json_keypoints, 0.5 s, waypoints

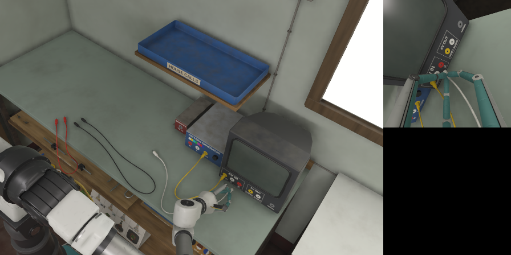R 588 -445 47, 85 -15 -51, -50 9 -86, 3, tips 0 -7 198, 8 3 198, -8 3 199. Base. Camera -183 -690 1283, 58 34 -74, 57 -81 8
{"arm": {"points": [485.7, -427.3, 107.7, 593.4, -445.9, 56.8, 581.9, -443.8, 36.9], "thumb": [0.0, -7.2, 197.7], "index": [7.8, 2.7, 198.4], "middle": [-8.0, 2.7, 198.6]}, "base": [0.0, 0.0, 0.000]}

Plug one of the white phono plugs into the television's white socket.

{"arm": {"points": [484.4, -435.3, 103.7, 595.1, -439.4, 56.5, 585.8, -435.4, 38.6], "thumb": [0.0, -6.3, 197.5], "index": [1.7, 0.5, 196.3], "middle": [-1.1, 1.5, 196.5]}, "base": [0.0, 0.1, 0.000]}
